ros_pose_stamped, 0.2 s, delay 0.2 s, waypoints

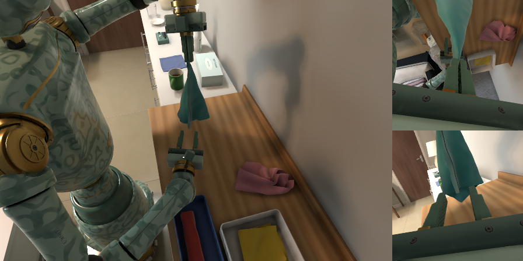R 436 -71 169, 29 96 2, 96 -29 -1, 38. L 465 47 393, -1 -39 -92, 89 -41 17, 2. Base. Camera 371 -551 767, 12 63 -77, 98 -20 -1
right_pose: {position: {x: 0.4358, y: -0.0713, z: 0.1691}, orientation: {x: -0.561, y: -0.416, z: -0.573, w: 0.429}}
right_gripper: {position: 0.0383}
left_pose: {position: {x: 0.4647, y: 0.0466, z: 0.3928}, orientation: {x: 0.834, y: 0.515, z: -0.106, w: 0.166}}
left_gripper: {position: 0.0019}
base: {forward: 0.0000, left: 0.0000, turn_left: 0.000}

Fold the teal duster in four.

right_pose: {position: {x: 0.4353, y: -0.0708, z: 0.1690}, orientation: {x: -0.562, y: -0.416, z: -0.573, w: 0.428}}
left_pose: {position: {x: 0.4646, y: 0.0467, z: 0.3926}, orientation: {x: 0.835, y: 0.512, z: -0.109, w: 0.167}}
left_gripper: {position: 0.0000}
base: {forward: 0.0003, left: -0.0002, turn_left: 0.000}
